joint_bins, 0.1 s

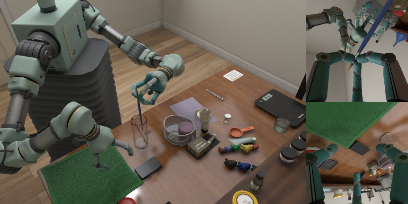R joints -8 60 25 127 115 -119 6, 365 -424 136, 34 18 -92, 46 83 33, 92, tips 0 -54 146, 47 27 146, -47 27 147. L joints 55 -9 -46 65 -92 88 52, 423 -260 263, -49 -87 -6, 50 -23 -83, 4, tips 0 9 132, 11 -7 132, -7 -3 132. Torso joints 319. Camera 599 -945 862, -13 74 -66, 99 14 -4

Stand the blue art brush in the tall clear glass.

128 128 128 128 128 128 128 166 128 128 128 128 128 128 128 128 128 126 128 126 124 129 129 122 0 128 128 128 128 128 128 128 128 128 128
